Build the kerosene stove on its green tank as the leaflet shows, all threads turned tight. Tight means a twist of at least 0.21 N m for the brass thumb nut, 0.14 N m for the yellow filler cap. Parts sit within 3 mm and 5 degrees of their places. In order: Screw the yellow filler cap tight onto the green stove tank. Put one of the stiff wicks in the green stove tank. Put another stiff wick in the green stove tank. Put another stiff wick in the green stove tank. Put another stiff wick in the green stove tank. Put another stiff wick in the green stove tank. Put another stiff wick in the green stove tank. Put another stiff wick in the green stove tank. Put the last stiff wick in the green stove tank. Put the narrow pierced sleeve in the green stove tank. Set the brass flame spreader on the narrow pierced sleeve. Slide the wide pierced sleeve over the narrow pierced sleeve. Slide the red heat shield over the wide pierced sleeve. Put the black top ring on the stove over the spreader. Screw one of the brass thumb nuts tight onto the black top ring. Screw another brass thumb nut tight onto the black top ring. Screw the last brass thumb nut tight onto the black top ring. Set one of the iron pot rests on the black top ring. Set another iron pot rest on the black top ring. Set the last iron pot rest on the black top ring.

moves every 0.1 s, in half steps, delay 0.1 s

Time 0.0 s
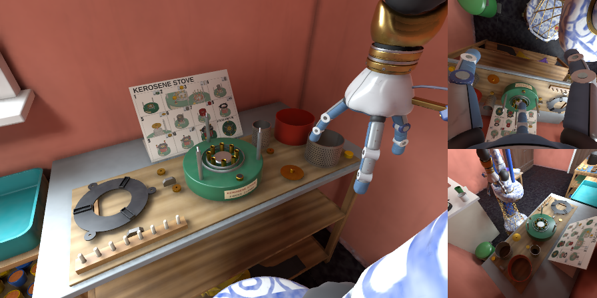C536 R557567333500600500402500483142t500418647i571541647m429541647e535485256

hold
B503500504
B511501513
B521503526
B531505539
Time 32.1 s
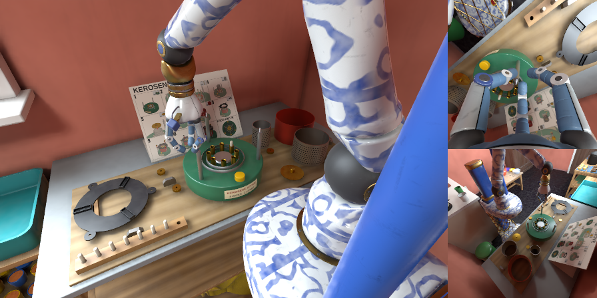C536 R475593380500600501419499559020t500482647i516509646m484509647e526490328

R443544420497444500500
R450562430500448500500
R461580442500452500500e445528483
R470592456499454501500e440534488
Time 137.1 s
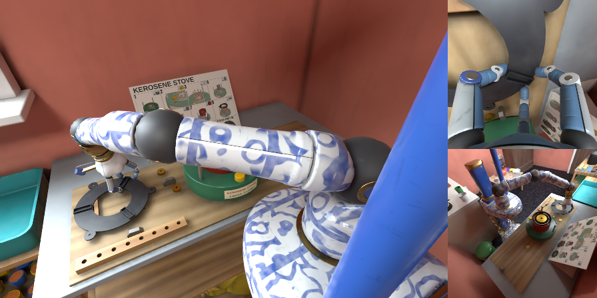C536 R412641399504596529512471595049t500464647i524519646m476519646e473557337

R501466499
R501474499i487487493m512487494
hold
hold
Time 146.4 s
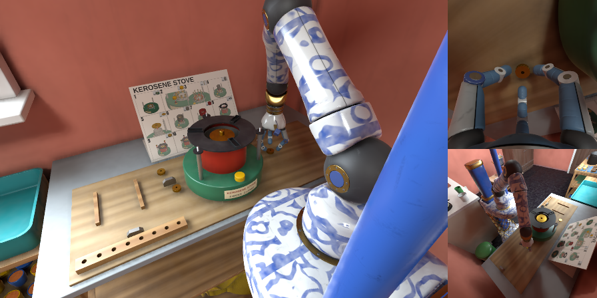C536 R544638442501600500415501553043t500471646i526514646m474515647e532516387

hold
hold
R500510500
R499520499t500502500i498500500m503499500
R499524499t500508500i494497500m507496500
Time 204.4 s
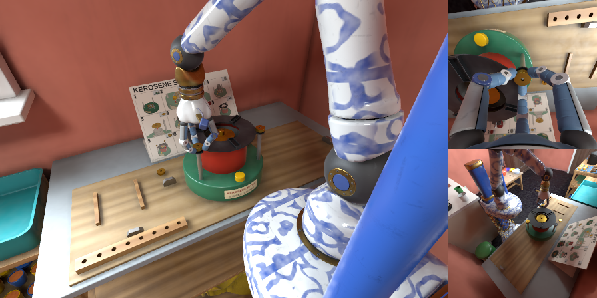C536 R479598387499600499403499526022t500480646i517508646m483509646e536490349

R499498501500616500500
R499498501500616500500i485496493m512492493
R499498501500614500500
R501498501500616500500
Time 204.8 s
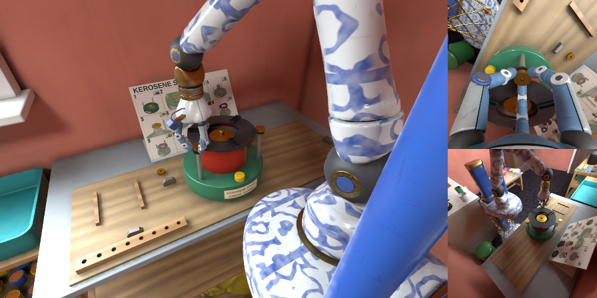C536 R479598387500600500454500589022t500480646i517508646m483509646e535490347

R501498501500616500500
R501498501501616499500
R501498501501614499500
R501498501500616500500
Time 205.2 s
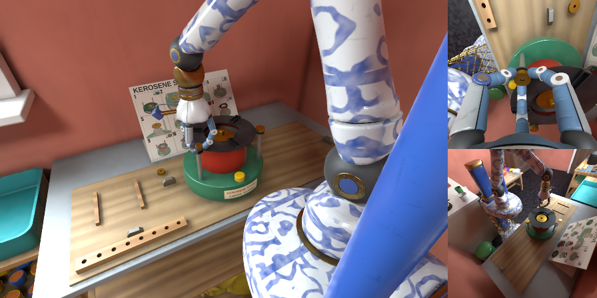C536 R479598387500600500534500594022t500480646i516509646m483509646e533490345

R501498501500616500500
R500498500500616500500
R500498500500616500500t500508497i490496496m510495495
R500498500500614500500t500503499i497499499m504498499
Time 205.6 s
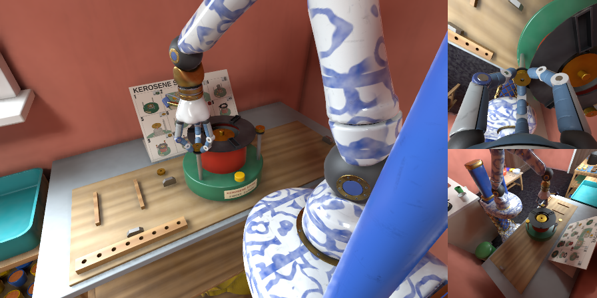C536 R479598387500600500592500538022t500480646i516509646m482509646e532490344

R500498500500606500500t500499500i501500500m499500500
R501498501501570499500t500498500m499500500
R501498499501528499500t500498500i501501500m498500500
Rt500497500i502502500
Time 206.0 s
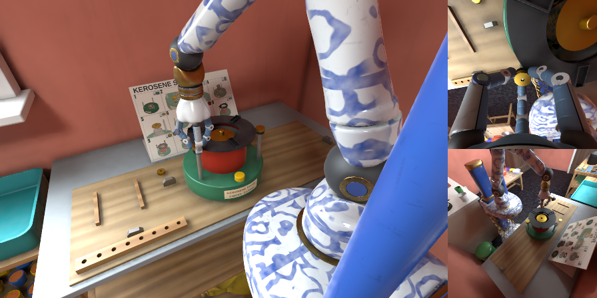C536 R479598388500600500595500470026t500479646i518509647m481510647e531490342

R500500500t500494500i506504500m495502500
Rt500494500i507505500m495504500
Ri505503500
hold
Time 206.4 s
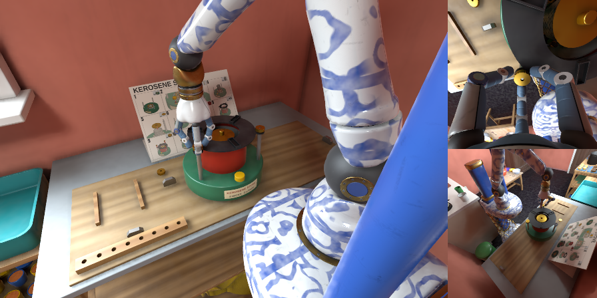C536 R479598387501600500595500468035t500474646i522512647m477512647e530490342

R500498500500472500500
R500498500500426500500
R500500500500396500500
R500500500500386500500
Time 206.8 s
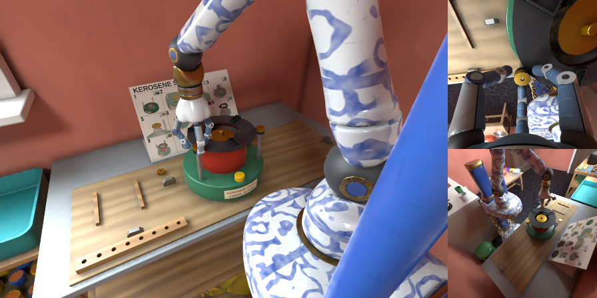C536 R479598387501600500600500491040t500472646i525514647m475514647e531490342

R500500500499384501500
R501500499499384501500
R501500499500384500500
R500498500500386500500
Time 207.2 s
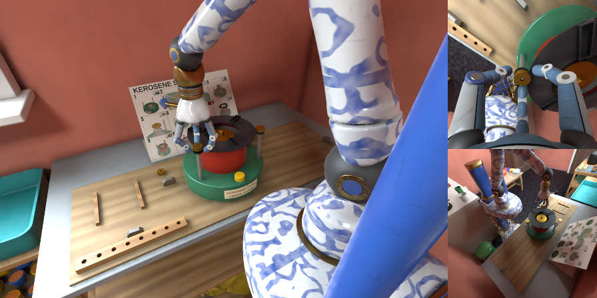C536 R479598387500600500574500567040t500472646i525514647m475514647e533490344

R500498500500386500500
R501500501500384500500
R500500500500384500500
R500500500500384500500
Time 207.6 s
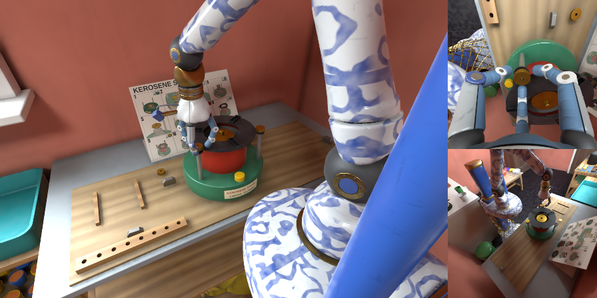C536 R479598387500600500502500600040t500472646i525514647m475514647e534490346

R500500500500386500500
R500500500500384500500
R500500500500384500500
R500500500500386500500
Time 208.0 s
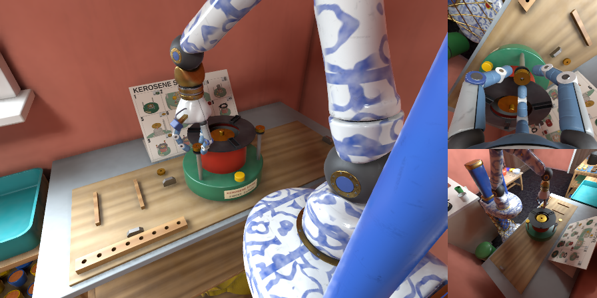C536 R479598387499600500427499568040t500472646i525514647m475514647e535490347

R500500500501386499500
R500498500501384499500
R500498500500384500500
R500500500499384499500
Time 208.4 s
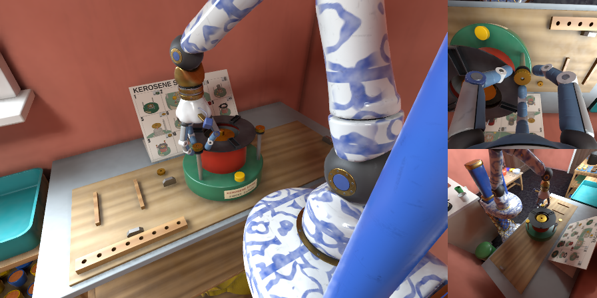C536 R479598387499600500400499493040t500472646i525514647m475514647e537490349

R500500500500384500500
R500500500500384500500
R500500500500386500500
R500500500500386500500e514504521
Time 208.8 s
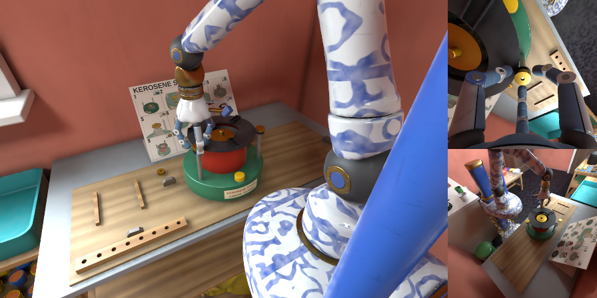C536 R479598387499600499438499421040t500472646i525514647m475514647e539490352

R500500500500386500500
R501498501500384500500i499500500m502499499
R500498500500384500500t500506500i494497500m506497499
R500500500500386500500t500511500i490494500m510494500
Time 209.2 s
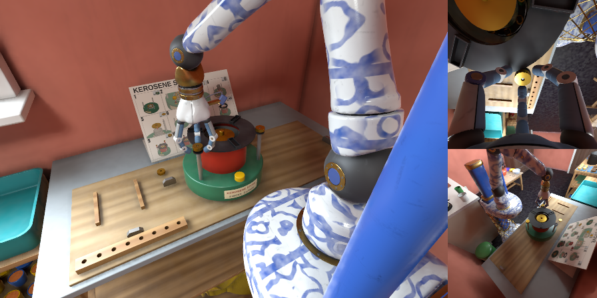C536 R479598387499600499516499401040t500472646i525514647m476514647e541491356

R500500500500414500500t500502499i497498499m504498499
R501500501500458500500t500506498i492495497m509495497
Rt500501500i498499499m502499499
Rt500506499i493496498m508496498
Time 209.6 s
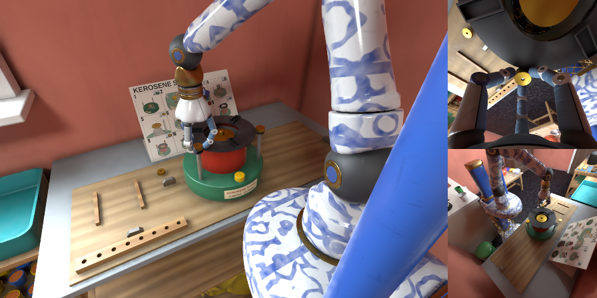C536 R479598387499600499569500427027t500478646i518510646m481510646e543492359

Rt500507498i490494496m511495496
R500500500500530500500m512495495
R500500500500574500500
R500500500500604500500
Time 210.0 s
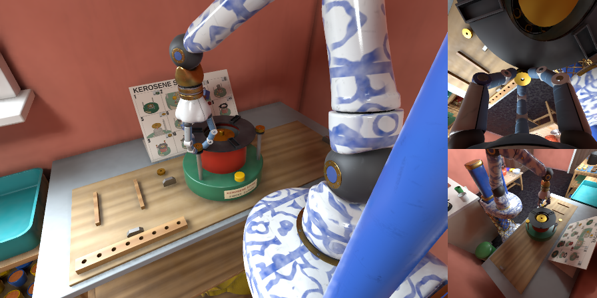C536 R479598387499600499563500423023t500481646i517509646m482509647e543492358

R500500500500614500500t500507497i489496495m510494495
R500500500500616500500t500508496i487495494m511493494
R500500500500616500500t500509496i485495493m512492493
R500498500500616500500t500510496i485494493m513492493
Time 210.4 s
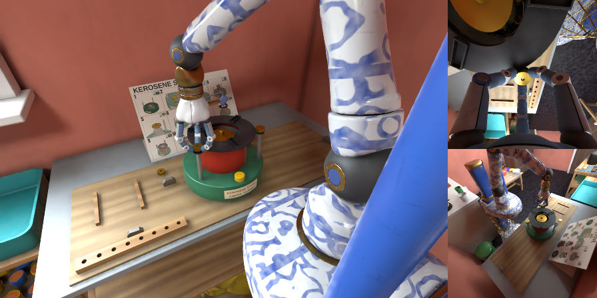C536 R479598387499600499491499400022t500481646i517509646m483509646e540491355

R500498500500616500500
R500498500500614500500
R500498500500614500500
R500500500500616500500
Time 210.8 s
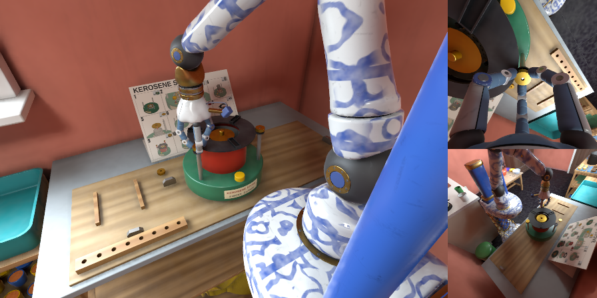C536 R479598387499600499420499439022t500481646i517509646m483509646e538490351

R500498500500616500500
R500498500500616500500
R499498501500616500500
R499498501500614500500
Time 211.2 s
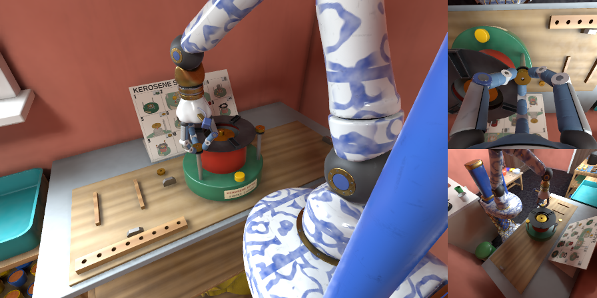C536 R479598387499600500402500518022t500481646i517509646m483509646e537490349

R499500501500616500500
R500498500500616500500
R500498500500616500500
R499498501500616500500
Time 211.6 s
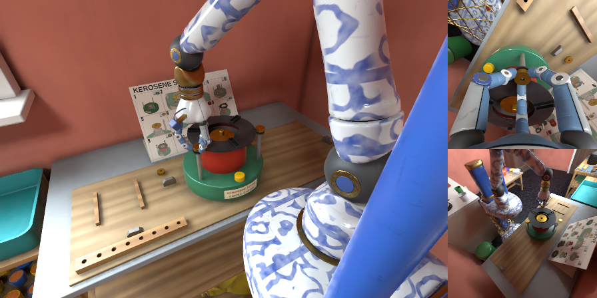C536 R479598387500600500447500585022t500481646i517509646m483508646e535490347

R499498501500616500500i485495493m513494494
R499498501501616499500
R499498501501616499500
R501498501501616501500
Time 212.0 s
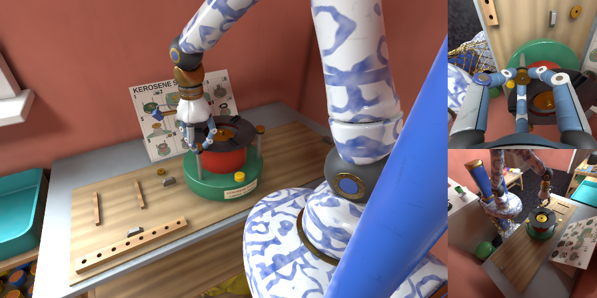C536 R479598387500600500526500596022t500481646i516509646m482508646e533490345

R501498501501616501500
R501498501500614500500
R501498501500616500500i487494494
R501498501500616500500t500505498i494497497m507497497
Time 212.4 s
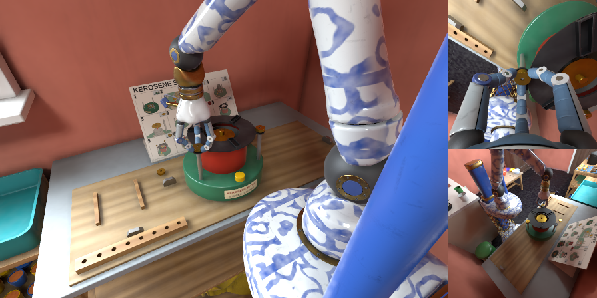C536 R479598387500600500589500546022t500481646i516510646m482508646e532490344

R501498501500616500500t500499500i500500501m501500500
R500498500500586500500i501501500m499500500
R500500500500542500500t500498500i501501500m499501500
R500500500t500498499i501501499m498501499
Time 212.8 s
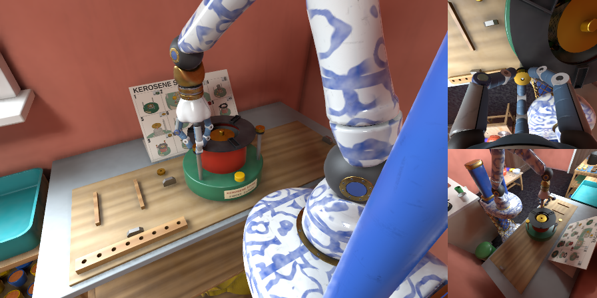C536 R479598387500600500596500472025t500480646i518510647m481509647e531490342

Rt500497500i503502500m497501500
Rt500493500i506504500m494504500
R500500500500498500500m495504500
R500500500500466500500m497503500
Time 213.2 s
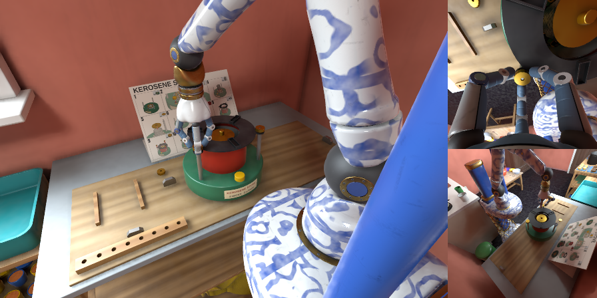C536 R479598387500600500594500467032t500476646i520512646m478511647e531490342

R500500500500422500500i502501500
R500500500501394499500
R501498501500386500500
R500498500500384500500
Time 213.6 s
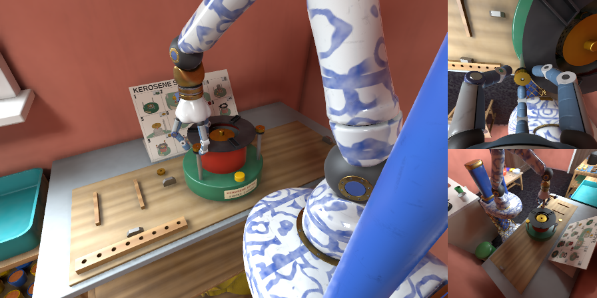C536 R479598387500600500599500512040t500472646i524514646m475514647e531490343

R500500500500386500500
R500500500500384500500
R501500499500384500500
R501500499500386500500
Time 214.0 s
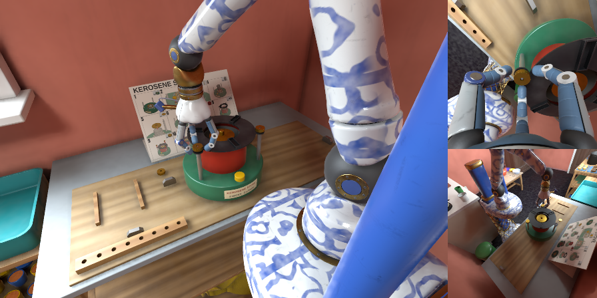C536 R479598387500600500558500581040t500472646i524514646m475514647e533490345

R500500500500386500500
R500500500500384500500
R500498500500384500500
R500498500499386499500
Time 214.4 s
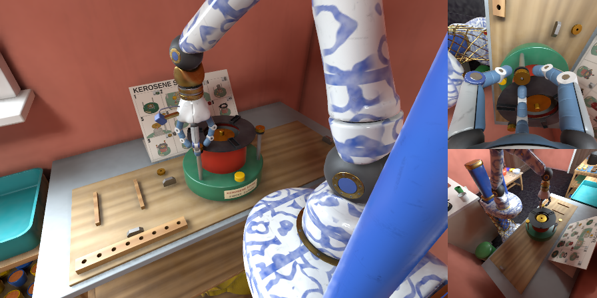C536 R479598387500600500479499598040t500472646i524514646m475514647e534490346

R500500500499386499500
R500500500500384500500
R500500500500384500500
R500500500500384500500
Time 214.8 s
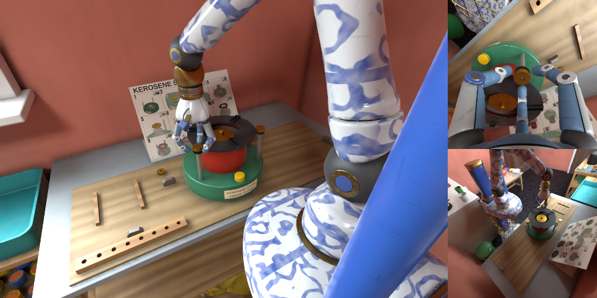C536 R479598387500600500414500551040t500472646i524514646m475514647e536490348

R500500500500386500500
R500500500500386500500
R500500500500386500500
R500500500500384500500
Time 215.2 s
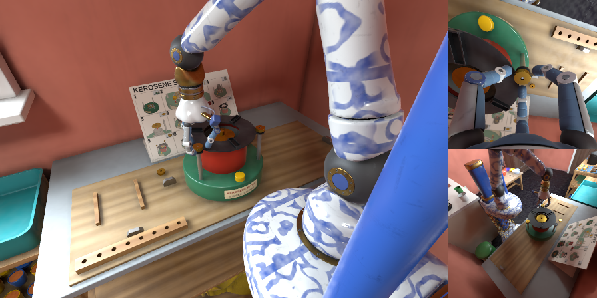C536 R479598387499600500404499472040t500472646i524514646m475514647e537490350

R500498500500384500500
R500498500500384500500
R501500501500384500500
R501500501500386500500e514506521
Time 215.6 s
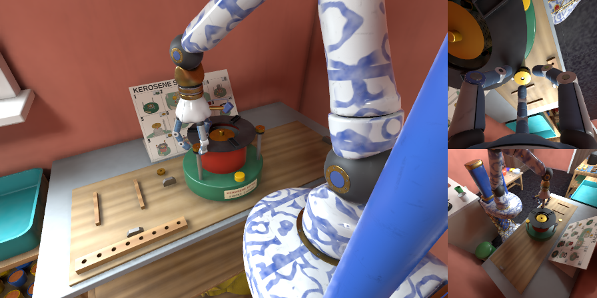C536 R479598387499600499457499410040t500472646i524514646m475514647e539491352

R500500500500386500500i499500500m501500500
R500500500500384500500t500506500i495497500m506497500
R501500499500386500500t500511500i490494500m510494500
R500500500500418500500t500511500m509495500
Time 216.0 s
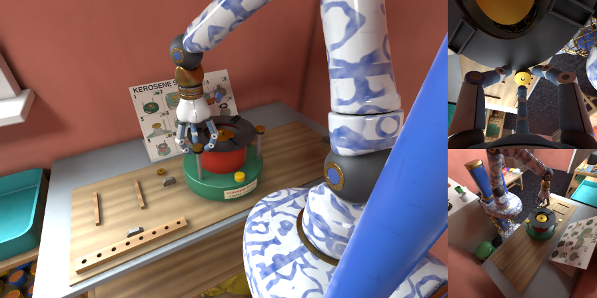C536 R479598387499600499537499407038t500472646i523514646m476513647e542492357

R500500500500464500500t500502499i496497498m505498498
R500500500500492500500t500503498i493496496m509496496
Rt500504497i491494495m510495495
Rt500507497m510495495
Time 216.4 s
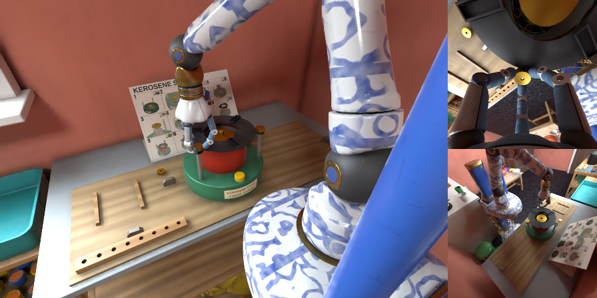C536 R479598387500600499568500427025t500479646i518510646m482510647e543492358

R501498501500534500500i491494496
R499498501500578500500m510495495
R499498501500608500500t500507497i490494495m511494494
R501498501501616501500t500508497i488493494m512493494
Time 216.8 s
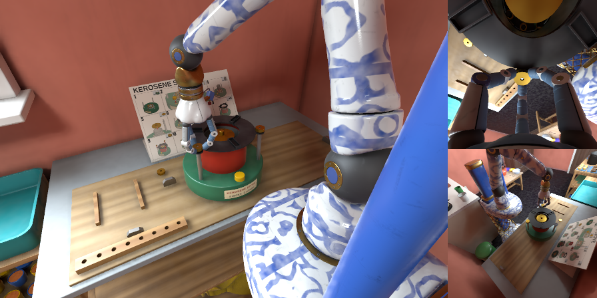C536 R479598387500600499547499412023t500480645i517509646m483510646e542492357

R501498501500618500500t500508497i487493494m512492494
R501498501500618500500m512491494
R501498501500618500500
R500498500500618500500
